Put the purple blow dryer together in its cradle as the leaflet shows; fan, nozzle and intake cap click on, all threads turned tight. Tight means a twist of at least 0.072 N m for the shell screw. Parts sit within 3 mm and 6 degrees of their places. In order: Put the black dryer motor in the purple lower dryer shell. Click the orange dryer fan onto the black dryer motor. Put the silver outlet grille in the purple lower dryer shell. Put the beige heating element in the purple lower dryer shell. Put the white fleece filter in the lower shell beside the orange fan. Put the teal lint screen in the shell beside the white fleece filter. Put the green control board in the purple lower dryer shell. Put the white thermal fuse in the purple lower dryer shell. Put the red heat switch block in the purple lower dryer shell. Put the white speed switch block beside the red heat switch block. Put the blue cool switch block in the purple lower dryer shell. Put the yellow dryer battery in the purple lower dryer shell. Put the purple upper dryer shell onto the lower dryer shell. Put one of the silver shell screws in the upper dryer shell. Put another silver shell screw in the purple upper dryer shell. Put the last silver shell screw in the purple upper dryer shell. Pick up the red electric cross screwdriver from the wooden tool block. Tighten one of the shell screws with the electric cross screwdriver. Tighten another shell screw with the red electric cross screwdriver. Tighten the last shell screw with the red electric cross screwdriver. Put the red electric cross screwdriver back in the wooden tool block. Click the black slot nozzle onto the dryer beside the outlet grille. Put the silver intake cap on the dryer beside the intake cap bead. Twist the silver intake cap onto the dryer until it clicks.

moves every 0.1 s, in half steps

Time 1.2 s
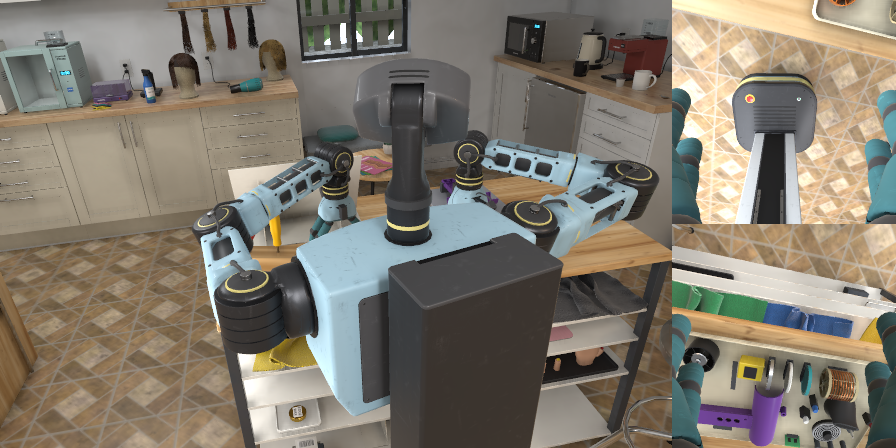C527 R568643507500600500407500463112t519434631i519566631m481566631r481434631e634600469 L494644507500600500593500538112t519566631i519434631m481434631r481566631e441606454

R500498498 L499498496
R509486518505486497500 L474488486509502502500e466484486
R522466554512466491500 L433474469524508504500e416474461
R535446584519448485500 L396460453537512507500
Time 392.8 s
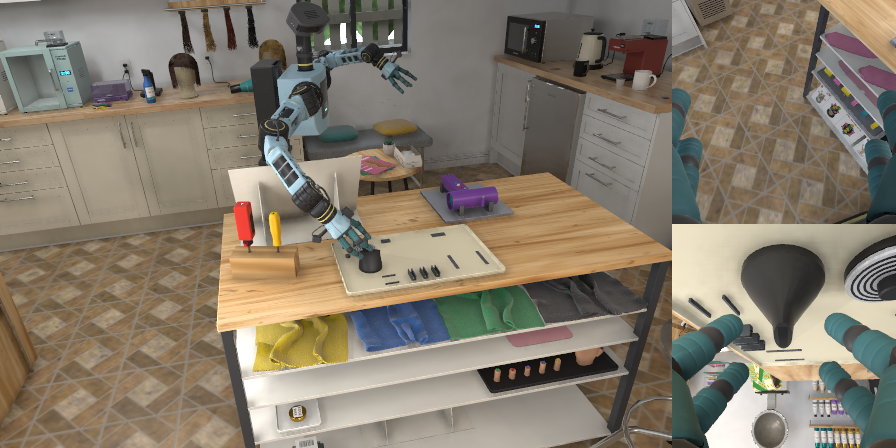C527 R509676559567574501498500600050t518467631i519533631m481533631r481467631e444611626 L572616810573561469461500408112t519566631i519434631m481434631r481566631e476598877

R499544501
R499536501
R499526501
R499516501
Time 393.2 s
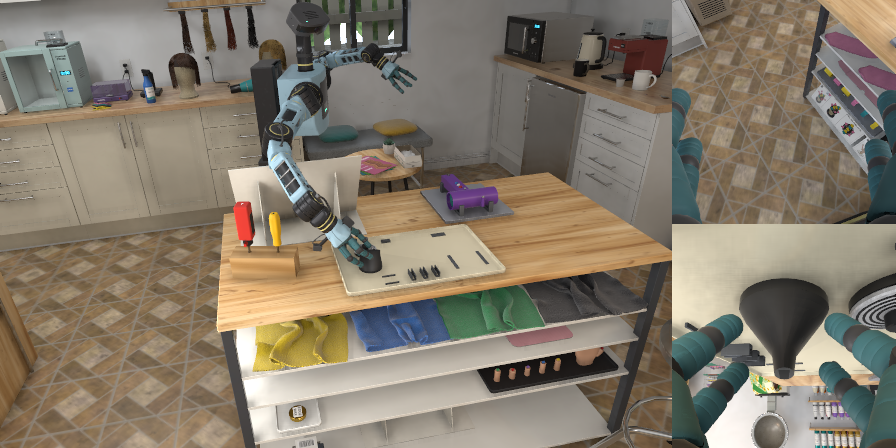C527 R509683559567574501498501600050t518467631i519533631m481533631r481467631e446614625 L572616810573561469461500408112t519566631i519434631m481434631r481566631e476598877

hold
hold
hold
hold
Rm500491500r500507500
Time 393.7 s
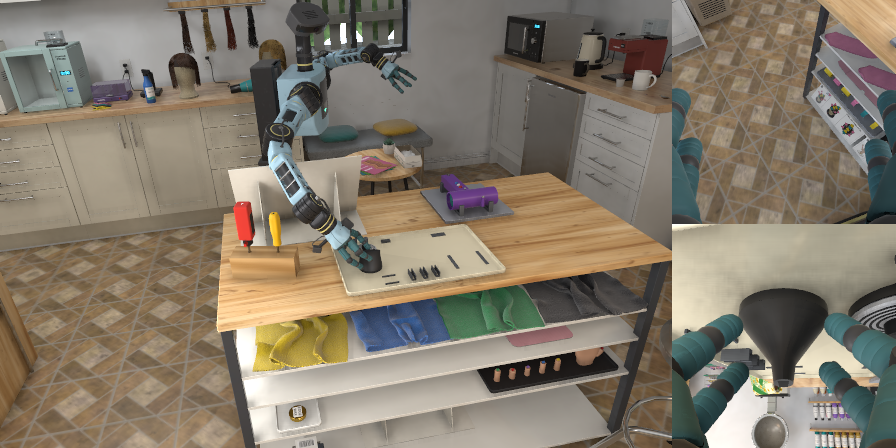C527 R509684559567574501498501600050t518467631i519533631m481533631r481467631e447615625 L572616811573561469461500408112t519566631i519434631m481434631r481566631e476598877

Rm500490501r500508502
Rm500490501r500510501
Rm500490501r500510501
Rm500489499r500512499
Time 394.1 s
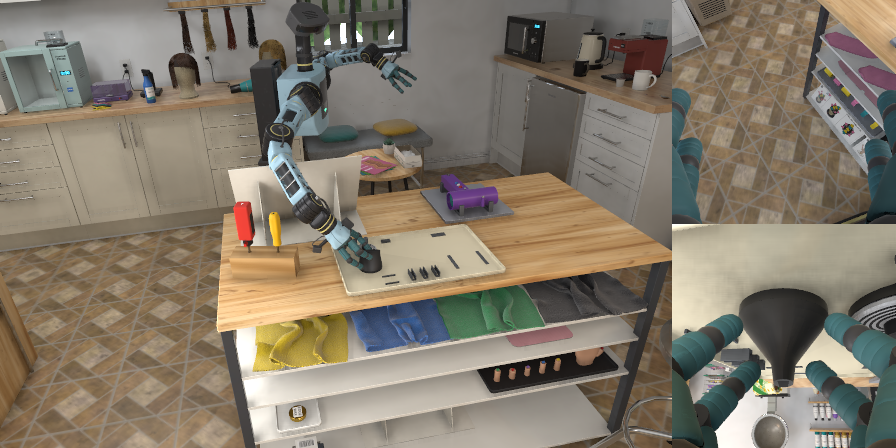C527 R509684559567574501498501600050t518467631i519533631m481522632r481477632e447615625 L572616811573561469461500408112t519566631i519434631m481434631r481566631e476598877

Rm500488499r500512499
Rm500488498r500512498
Rm500490498r500511498
Rm500486496r500513497
Rr500513496
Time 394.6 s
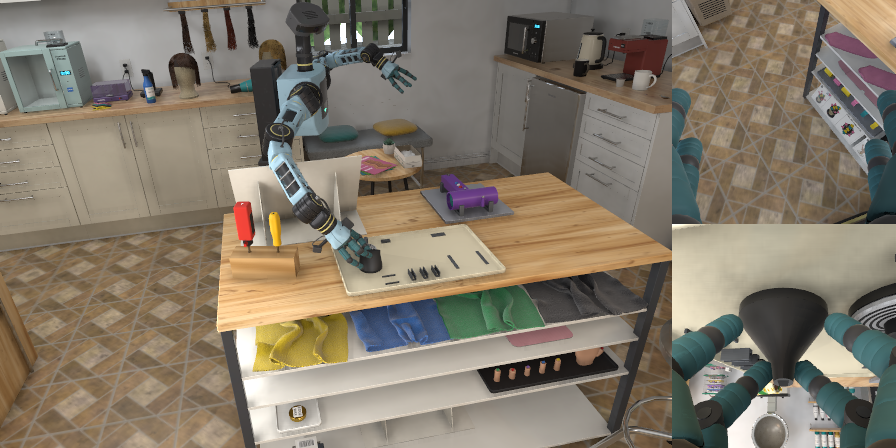C527 R509684559567574501498501600050t518467631i519533631m481513633r481486633e447615625 L572616811573561469461500408112t519566631i519434631m481434631r481566631e476598877

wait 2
R501494501
R501486501
R500476500
R497464500
